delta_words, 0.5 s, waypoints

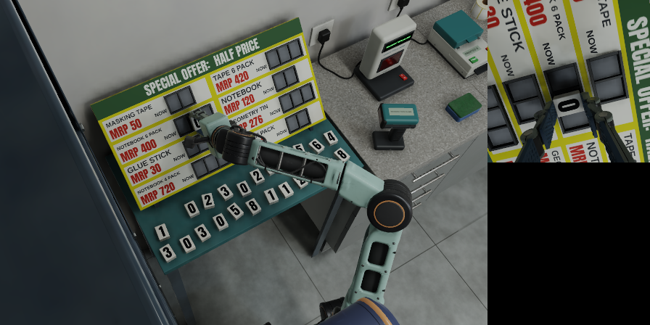R -104 1142 756, -38 65 66, -32 -76 56, 41. Base. Camera 1334, 1 87 48, 100 -2 0

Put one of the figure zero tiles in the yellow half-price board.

R left 4 down 6 away 7 tipnear 1 open 15 B500500500
